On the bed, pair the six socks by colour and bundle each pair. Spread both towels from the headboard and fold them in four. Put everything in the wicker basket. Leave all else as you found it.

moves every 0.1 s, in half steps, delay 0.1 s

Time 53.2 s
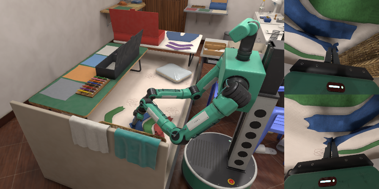C536 R500776584465591525442500419004e610739592 L484776537458591497508500400003e559730461

R543528485 L543530485
R537536487 L539536487
R529536490 L529536490
R522532492 L522530492
R512520495e508504505 L512520497
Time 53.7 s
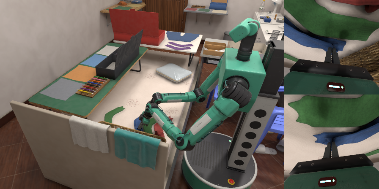C536 R512785580466591525442500419004e620744591 L496785533458591497508500400003e566735455

R506510498
R502500500498498500500 L502500500
hold
R502498500500500500500
R500498502500500500537 L500498500500500500537
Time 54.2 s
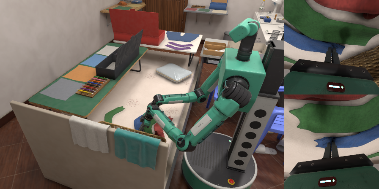C536 R513788579465591524442500418004e621745592 L497788533458591497508500400003e567736455

R504498506500500500500 L502498494
R509498513 L501498488
R513498515 L503498482
R511498515 L503498482
R509498509 L503498486
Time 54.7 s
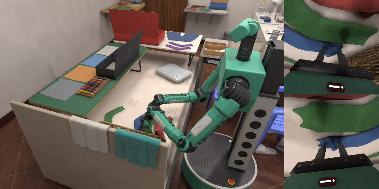C536 R515788581466591524442500418041e623745593 L497788530458591497508500400040e568736453

hold
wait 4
R500498500
hold
R500500500
hold
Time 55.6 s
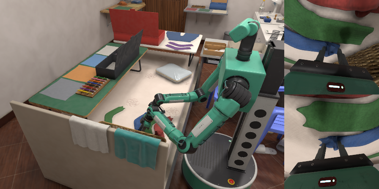C536 R515788583466591524442500418041e624746594 L497788529458591497508500400040e568736451

hold
R500478500 L500480500
R500456500 L498458502
R496436502 L496436502e478484498
R492428503 L492426505500500502500
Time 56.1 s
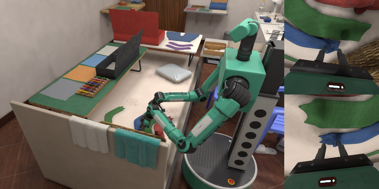C536 R515783583465591524442500418041e623745594 L497783529458591497508500400040e567736451

R484426505502498504500 L484426505498500504500
R480434507504496506500 L480434505498500506500
R473438510504496506500 L473438510499500508500
R467440512504496506500 L467440512499500508500
R457442513505496508500 L457440515501500508500
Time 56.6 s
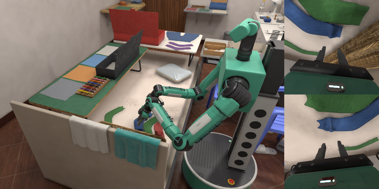C536 R510765584462589525444500417041e617743595 L492765531454589496508500400040e561731452

R451444518505496508500 L451444518501500508500
R441444518505496508500e449464514 L441448520499500508500e462466533
R435448521504496506500 L435448523499500508500e459462537
R427452523504496506500 L428452525499500508500e461460543
R422456526505496508500 L422456530501500508500e463460549
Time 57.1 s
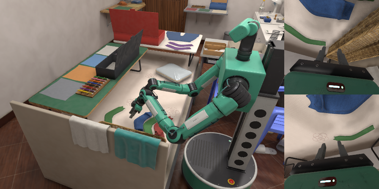C536 R495752589456585527447500415041e605735598 L476752536448585496508500400040e553724459

R412460528505494508500 L412460530501500508500e462454555
R406464529503494508500 L408464533501500508500
R398468531503496508500 L400470533499500508500
R398474531505496508500 L398476535499500510500
R412482526505496508500 L412482530
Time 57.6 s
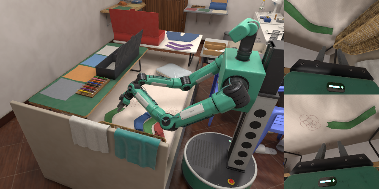C536 R470744596450582528451500413041e589719598 L452744544443582495508499400040e543712473

R435488521 L435488523500500506500
R469492512 L465492511
R490494505
hold
L504498500
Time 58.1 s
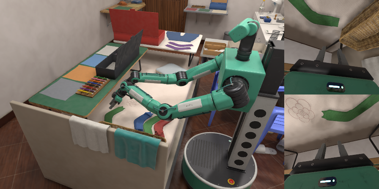C536 R458742600447580529452500412041e579706595 L440742548440580495508500400040e539702485

hold
hold
R504502500 L502502500
R504510500e498508502 L502510500e498506504
R502522500e496522502 L502522500e496520502
R502534500e496534500 L502534500e498536504
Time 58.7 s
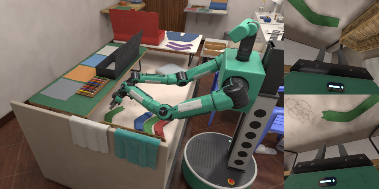C536 R458744600447580529452500412041e579707595 L440744548440580495508500400040e539703485

R502544500e498540496 L502546500e500542506
R502554500e500544496 L502554500e503546508
R502554500e498544496 L502552498e502546506
R502550500e498542498 L502548500e502546506
R502542500e498542498 L502542500e500544506
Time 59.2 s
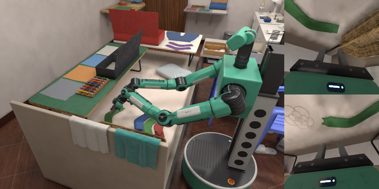C536 R458757600447580529452500412041e579719595 L440757548440580495508500400040e539714485

R502544500e498542498 L502544500e500544506
R502544500e498542498 L502542500e500544506
R502544500e498542498 L502544500e500544506
R502544500e498544498 L502544500e500544506
R502546500e498544498 L502546500e500544506
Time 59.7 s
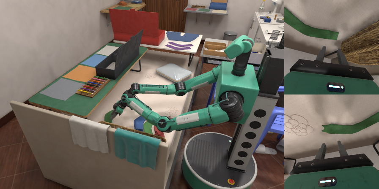C536 R458769600447580529452500412041e579731595 L440769548440580495508500400040e539727485

R502544500e498544498 L502544500e500544506
R502542500e498542498 L502544500e500544506
R502536500e498542498 L502538500e500542504
R502528500e498536500 L502528500e498536504
R502514500e498520500 L502512500e498520504
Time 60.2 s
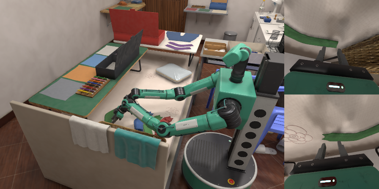C536 R458780600447580529452500412041e579743595 L440780548440580495508500400040e539739485

hold
hold
hold
hold
hold
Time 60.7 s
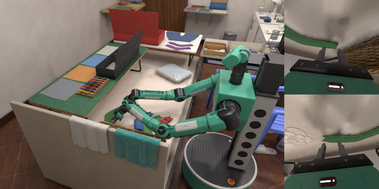C536 R458782600447580529452500412041e579746596 L440782548440580495508500400040e539742485

R496504502 L496506500
R488512503 L488512503
R478520506 L478520506
R474524506 L475524510
R476522506500500502500 L476522508
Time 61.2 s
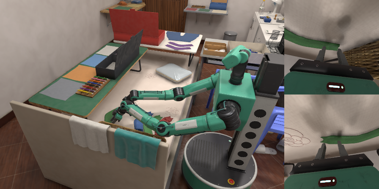C536 R454785600447580529452500412041e577743594 L436786548440580495508500400040e539740488

R484516503 L484514505
R494506502 L492504501
hold
hold
hold
hold
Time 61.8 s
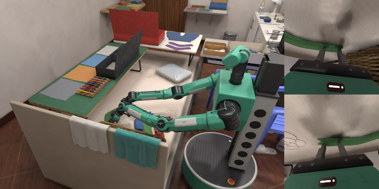C536 R451789601447580529452500412041e573737591 L433789549440580495508500400040e539736494

hold
R504496500
hold
L504498500
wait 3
R504498500 L502498498
R504500500 L502500498
R504502500
R504504500 L504500500
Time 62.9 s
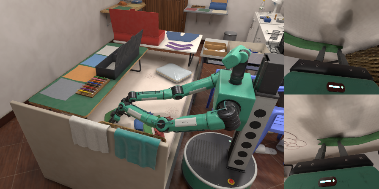C536 R451789601447580529452500412041e574737591 L433789549440580495508500400040e539736494

R504504500 L504500500
R504504500 L502502500
R504504500
R504504500 L502500500
R504504500 L504500498
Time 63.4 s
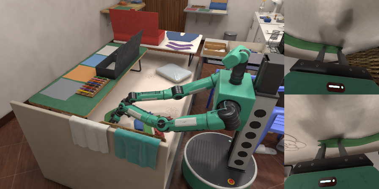C536 R451790601447580529452500412041e574737591 L433790549440580495508500400040e539736495

R504506500 L504502500
hold
hold
hold
L502502500
hold
R504504500
hold
hold
L502504498
hold
hold
L502502500
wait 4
R504504500500500500497 L502504500500500500497
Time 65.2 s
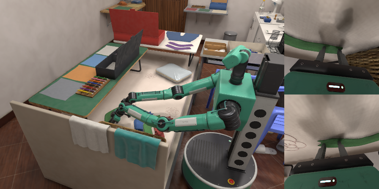C536 R451790601446579529452500412041e573737591 L433790549440580495508500400040e539736495

hold
R502506498500500498497 L502502502
R502506496 L502502504502500500497
R502504494498500500497 L502504504
R502504494 L502504504500500500497
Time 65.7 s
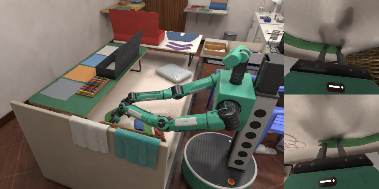C536 R451790601447579529452501412033e573736590 L433790550440580495508500400035e539736495

R502504496498500500497 L502504506
R500504494 L502502506500500500497
R502504494500500498497 L502502506
R502504494 L502502506502502498497
R502504496500500500497 L502502506
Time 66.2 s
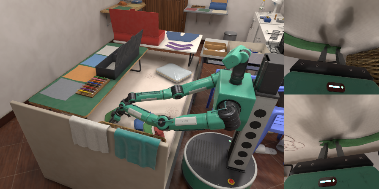C536 R451790600447579529452500412027e572735589 L433790551439579494509499400029e539735497

R502504494 L502502506500500500497
R502504494498498500497
L502502506500500500497
R502504496498500498497
R502504494 L504502506502500498497
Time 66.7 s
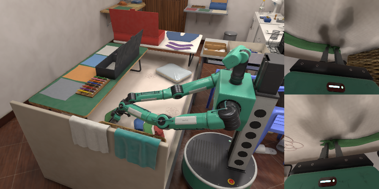C536 R450790599446579529453500412019e572734588 L433790552439579494508499400020e539734499

R502504494500500500497
R504504496 L504502506500500500497
R504504496498500500497 L502504506
R504504496 L502504506500500500497
R504504496500500500497
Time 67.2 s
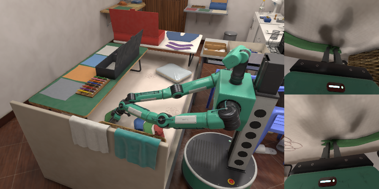C536 R449790598446579529452500412013e571731587 L433790553439579494508499400012e540733500

L504504500502500498497
R506504498498500498497
R506504500 L504504500502500500497
R506504500500500500497
R506504500500500500500
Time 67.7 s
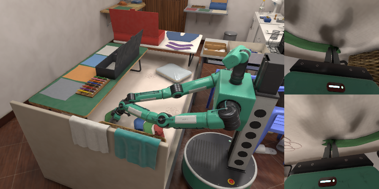C536 R449790597447580529452500412003e570730586 L433790553439579495509500400004e540733501

hold
L504504498500502498497
hold
R506504502500500498504
L504504500500500500504
